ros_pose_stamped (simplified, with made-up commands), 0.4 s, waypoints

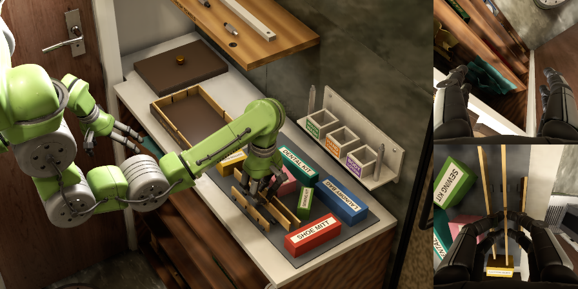R 568 -224 854, 0 0 -100, -100 -9 0, 0, tips 18 -8 146, 18 8 146, -18 8 146, -18 -7 146. L 349 204 771, 37 1 -93, -70 66 -27, 126, tips 18 74 147, 18 -74 147, -18 -74 147, -18 74 147. Base. Camera -105 -1255 2152, 35 65 -68, 88 -48 -1
right_pose: {position: {x: 0.5685, y: -0.2236, z: 0.8541}, orientation: {x: 0.737, y: -0.676, z: -0.001, w: 0.000}}
right_gripper: {position: 0.0000}
right_thumb: {thumb_x: 0.0184, thumb_y: -0.0075, thumb_z: 0.1457}
right_index: {index_x: 0.0184, index_y: 0.0075, index_z: 0.1461}
right_middle: {middle_x: -0.0184, middle_y: 0.0076, middle_z: 0.1458}
right_ring: {ring_x: -0.0184, ring_y: -0.0075, ring_z: 0.1458}
left_pose: {position: {x: 0.3487, y: 0.2042, z: 0.7711}, orientation: {x: -0.408, y: 0.894, z: -0.072, w: 0.173}}
left_gripper: {position: 0.1261}
left_thumb: {thumb_x: 0.0184, thumb_y: 0.0740, thumb_z: 0.1466}
left_index: {index_x: 0.0184, index_y: -0.0741, index_z: 0.1465}
left_middle: {middle_x: -0.0184, middle_y: -0.0741, middle_z: 0.1465}
left_ring: {ring_x: -0.0184, ring_y: 0.0741, ring_z: 0.1465}
base: {forward: 0.0000, left: 0.0000, turn_left: 0.000}

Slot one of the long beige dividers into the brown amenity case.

right_pose: {position: {x: 0.5679, y: -0.2232, z: 0.8594}, orientation: {x: 0.737, y: -0.675, z: -0.001, w: 0.000}}
right_thumb: {thumb_x: 0.0184, thumb_y: 0.0094, thumb_z: 0.1373}
right_index: {index_x: 0.0184, index_y: -0.0179, index_z: 0.1316}
right_middle: {middle_x: -0.0184, middle_y: -0.0166, middle_z: 0.1324}
right_ring: {ring_x: -0.0184, ring_y: 0.0166, ring_z: 0.1324}
left_pose: {position: {x: 0.3487, y: 0.2042, z: 0.7711}, orientation: {x: -0.408, y: 0.894, z: -0.072, w: 0.174}}
base: {forward: 0.0000, left: 0.0001, turn_left: 0.000}
